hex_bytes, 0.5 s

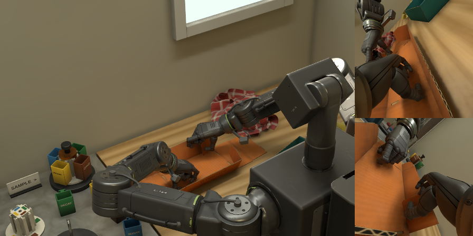R 3 1153 1486, -41 91 10, -90 -39 -18, 25, tips 14 14 90, 13 66 91, 5 37 63, -8 34 57, -18 33 50. L -39 1187 1347, 0 100 1, -75 1 -66, 23, tips 16 -14 90, 14 -62 91, 5 -36 62, -8 -34 55, -18 -33 50. Base. Camera 1186, -3 57 82, 100 5 0

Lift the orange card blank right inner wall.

6FF5474D08499116E0AC38027EF8048008008008008047F68008008008008008008007FA80080080080098C8008008007FD80C802800800800800800800800800800800800800
